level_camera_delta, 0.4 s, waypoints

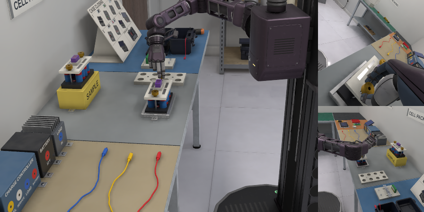R -27 674 1560, 2 100 -1, -2 -1 -100, 19, tips 13 22 104, 20 54 106, 5 55 105, -9 35 47, -18 35 43. Base. Camera 1562, -3 46 89, 100 5 0

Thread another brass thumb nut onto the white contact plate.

R500508500500500500485t502520493i498489497m499490496r500500500l500500500 B500500500
